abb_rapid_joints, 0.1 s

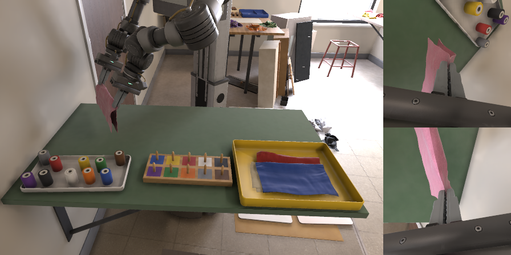R joints 24 14 -59 110 11 -91 -33, 498 -58 181, 55 5 -83, 83 -14 54, 2. L joints 71 36 -103 110 -46 -48 46, 538 179 183, 53 -14 -84, 83 -14 54, 2. Torso joints 945. Base. Camera 863 1039 664, -53 -64 -55, -78 63 1
T_ROB_R: MoveAbsJ [23.7,14.2,-58.8,110.3,11.4,-90.8,-33.2], vmax, fine, tool0;
T_ROB_R: g_MoveTo 2.1;
T_ROB_L: MoveAbsJ [71.2,36.1,-102.8,110.3,-46.4,-48.2,46.3], vmax, fine, tool0;
T_ROB_L: g_MoveTo 2.2;
Set_torso [944.5];
Set_base [0.0,0.0,0.0];

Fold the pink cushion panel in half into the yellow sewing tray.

T_ROB_R: MoveAbsJ [23.1,14.1,-57.7,110.0,11.3,-90.4,-34.3], vmax, fine, tool0;
T_ROB_R: g_MoveTo 0.8;
T_ROB_L: MoveAbsJ [71.2,35.6,-102.8,109.8,-46.6,-48.1,46.6], vmax, fine, tool0;
T_ROB_L: g_MoveTo 0.0;
Set_base [-14.1,-0.5,4.9];
